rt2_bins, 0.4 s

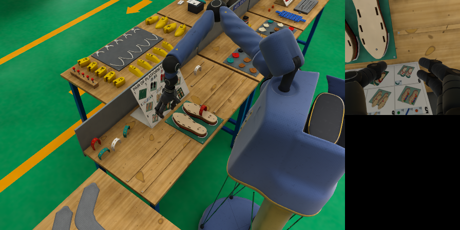R 643 -145 155, 10 1 -99, 33 94 5, 69, tips 0 -46 177, 15 45 178, -15 45 178. Base. Camera 52 930 1484, 30 -59 -74, -89 -46 0

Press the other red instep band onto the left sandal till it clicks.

0 178 188 129 126 118 131 138 128 128 128 128 128 128 128 128 128 128 128 128
